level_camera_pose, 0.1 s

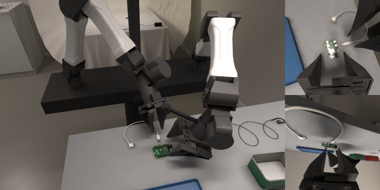R 38 491 452, 30 70 -65, 91 0 42, 35. L 77 493 383, -44 90 5, 5 -3 100, 69. Camera 1331, -1 60 80, 100 2 0
R510623363530570435591500542035 L519623346456590505505497600069

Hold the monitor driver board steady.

R510625362530570435591500542035 L519625347455589506505496600069
